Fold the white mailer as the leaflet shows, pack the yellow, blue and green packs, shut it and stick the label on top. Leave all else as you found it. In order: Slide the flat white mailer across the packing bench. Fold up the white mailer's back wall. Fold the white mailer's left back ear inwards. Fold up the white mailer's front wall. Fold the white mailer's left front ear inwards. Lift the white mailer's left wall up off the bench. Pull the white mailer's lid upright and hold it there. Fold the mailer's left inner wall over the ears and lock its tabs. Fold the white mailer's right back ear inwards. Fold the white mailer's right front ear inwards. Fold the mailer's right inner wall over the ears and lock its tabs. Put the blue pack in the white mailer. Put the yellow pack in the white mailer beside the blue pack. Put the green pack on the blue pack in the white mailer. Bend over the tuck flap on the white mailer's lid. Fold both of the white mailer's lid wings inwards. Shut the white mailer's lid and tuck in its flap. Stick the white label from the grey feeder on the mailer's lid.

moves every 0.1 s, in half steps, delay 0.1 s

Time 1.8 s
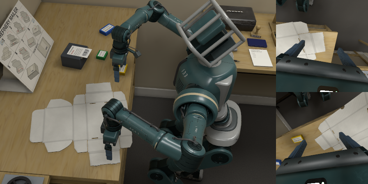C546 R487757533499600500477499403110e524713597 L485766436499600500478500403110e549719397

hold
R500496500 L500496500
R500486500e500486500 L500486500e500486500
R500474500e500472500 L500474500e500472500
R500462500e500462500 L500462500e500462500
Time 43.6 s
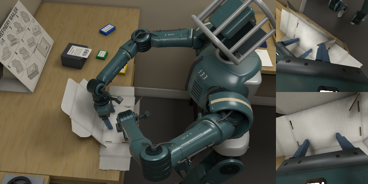C546 R479794492528596499496500400090e510719547 L498777465501590544523543413000e519698377

L577492503
L581524510
L563548510
L530564507
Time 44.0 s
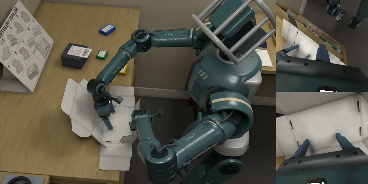C546 R479794492528596499496500400090e510719547 L514778466501590544523543413000e521697374

L498564504e487550510
L472528503
L455490502
L445474502
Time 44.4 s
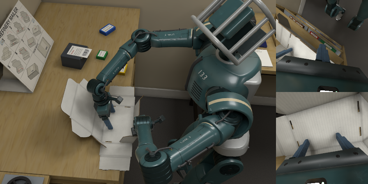C546 R479794492528596499496500400090e510719547 L510784467501590544523543413000e519703375

L451480498
L492488473
L534492443
R504524502 L527486420
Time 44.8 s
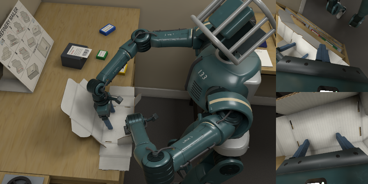C546 R479794492528596498496500400090e510719547 L507781463501590544523543413000e521701374

L494480410504500502500e585496431
L463482410507500505500
L450490410509500509500
L444496410511500509500
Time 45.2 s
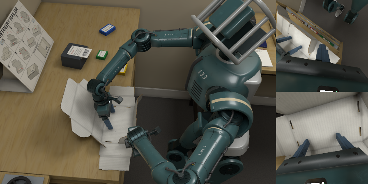C546 R479794492528596499496500400090e510719547 L504777442498588548522548415000e542702356

L447498417511500509500
L466500448507500505500
hold
L496502498500500500500
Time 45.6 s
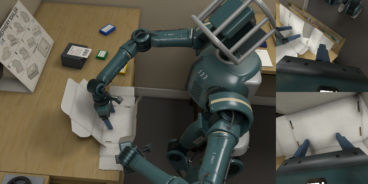C546 R479794492528596499496500400090e510719547 L497777431494585553520553418000e551705352

hold
hold
L505528474505500502500
L514554447512498507500
L517570437513496510500
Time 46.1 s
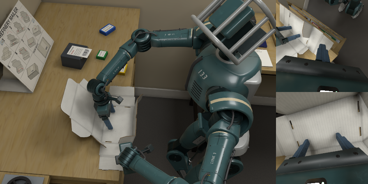C546 R479794492528596498496500400090e510719547 L497778429494584554519554418000e553706352

L513568451511498509500
L506566476506498507500
L498562499501498507500e487516505
L494556515499498506500e474520508
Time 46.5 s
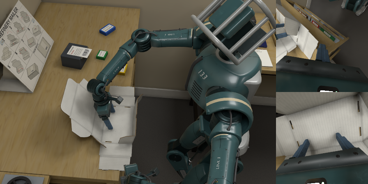C546 R479794492528596499496500400090e510719547 L501794419487578561517562423000e559711350

L492548518499498506500
L487532525499498506500
L483516528498498504500
L481510529498498504500
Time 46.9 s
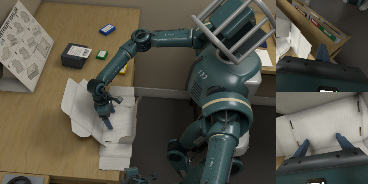C546 R479794492528596499496500400090e510719547 L499802424482578560514563423000e553714352

L482504527500498504500e481512509
L488484517e500502500
L496460505
L495440502
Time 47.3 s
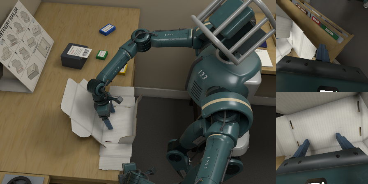C546 R479794492528596499496500400090e510719547 L496800428480577560514563423000e552714352

L493434506
L486428516501502494500
L479428528501504487500
L471430540501506483500
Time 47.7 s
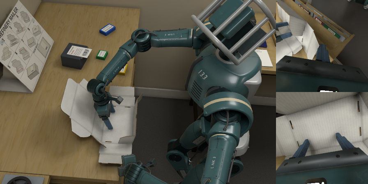C546 R479794492528596499496500400090e510719547 L495788429481578560514563423000e555711351

L468436547500508480500e439480524
L466444557498508479500e425478532
L467450564497506481500e422480542
L470462572498504486500e429482543
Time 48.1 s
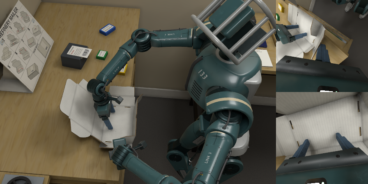C546 R479794492528596499496500400090e510719547 L489773440496580560519559422000e540707358

L475470576500502491500e434482545
L485480583501502494500
L493486580
L499494552
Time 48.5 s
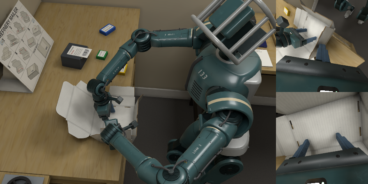C546 R479794492528596499496500400090e510719547 L485767455502581559522557421000e529704365

L498498519
hold
hold
L497506477499508513500
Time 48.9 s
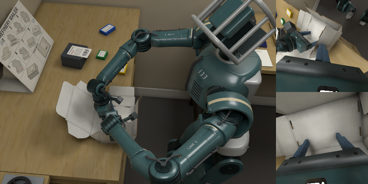C546 R479794492528596499496500400090e510719547 L485766461502581559522557421000e525704369

L496512455498518525500
L495516441497522531500
L495516441499522532500
L495526437498516530500
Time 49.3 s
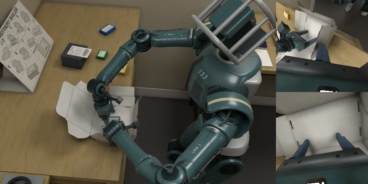C546 R479794492528596499496500400090e510719547 L485768452495581558501558419000e534706362

R503518503500500500465 L497542429499510526500
R507484510498506504500 L495560421498506523500
R511448520498516505500 L495564421500502520500
R513430530493526510500 L498542449499500513500
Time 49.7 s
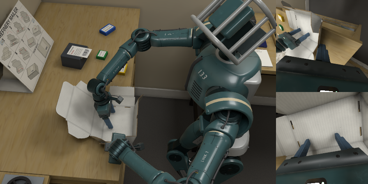C546 R480792493526596497493499400074e511716553 L484778437484580558484556419000e546710355

R516440538491534511500 L501514478
R515452541491536511500
R515454541491536509500
R515452540491536509500e536466577 Le497500501
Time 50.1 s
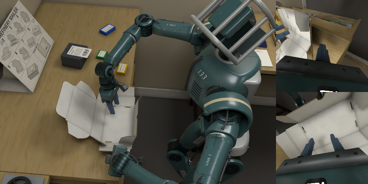C546 R483779501516598486469492405055e516709571 L484781432481579558482556419000e548711354

R515454541490536509500
R511458540489536506500
R505464537488536503500
R502470536486536498500
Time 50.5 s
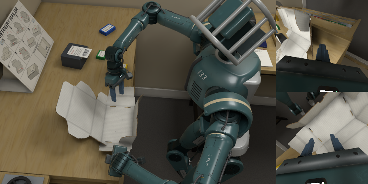C546 R485769509506597475446482418055e525704586 L484781432481579558482555419000e548711354

R496476533483534495500
R493482532482532492500
R490488528481532489500
R489490526479532488500
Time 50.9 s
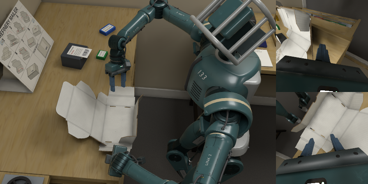C546 R485764516502593463427476436055e533705595 L484781432481579558483555419000e548711354

R487492525477530488500
R484492526478528486500
R482492525478528486500
R483492523478530486500
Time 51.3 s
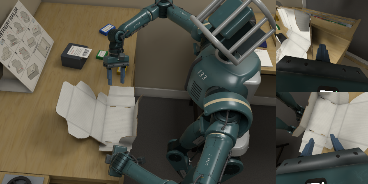C546 R482763522500585448413475458055e538709600 L484781432481579558483555419000e548711354

R484492526478530486500
R484492526480530487500
R482490525480530487500e525502518
R481492524478528486500 Le497496501
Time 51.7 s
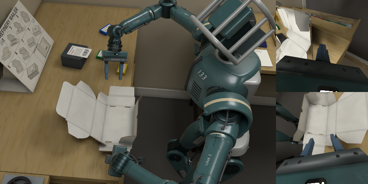C546 R478761527495576436404480482055e544711604 L484781432481579558483555419000e548711354

R481494524476528485500
R480496522477526483500
R478500516477526483495
R475500513475524482500
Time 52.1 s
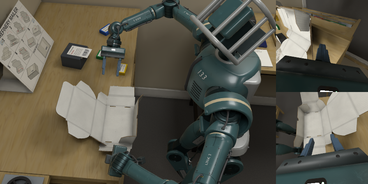C546 R474760532490566425401490505055e547713605 L484781432481579558483555419000e547710354

R475504511474522480500
R473506506474518480500
R471508500475516478500
R469512497473516477500
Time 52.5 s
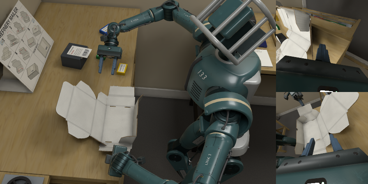C546 R468761534486552416402507520050e545718604 L484781432481579558483555419000e547710354

R467514494473516477500
R467516494471514476500
R467514494471512476500
R467514496473512477500
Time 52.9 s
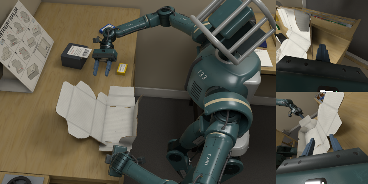C546 R462764533485537408408529527050e540725599 L484781432481579558483555419000e547710354

R467514496473514477500
R467516494471514476500
R466516494471514476500
R465514495473514477500
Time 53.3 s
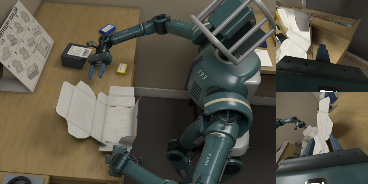C546 R455767532481520404418550527050e535732592 L484781432481579558483555419000e547710354

R469514497474512480500
R478508499482508486500
R492504499
hold
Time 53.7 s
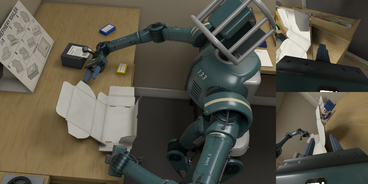C546 R449769531476508403427564524050e533737587 L484781432481579558483555419000e547710354

hold
hold
hold
L502500501
hold
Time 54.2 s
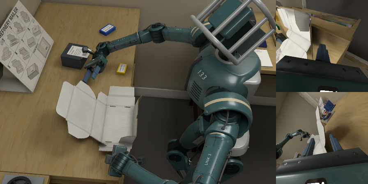C546 R449769531475508403427564524050e533737587 L484781432481579558483555419000e547710354

hold
hold
R497498472486502502500
R494498445472504505492
R495500428470500504500 L500500500
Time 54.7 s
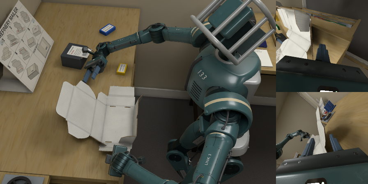C546 R449769528475501403426564520050e532741583 L484781432481579558483555419000e547710354

R496498430475494502500
R498498429487484501500
R499500432496480500500
R498498455499486502500
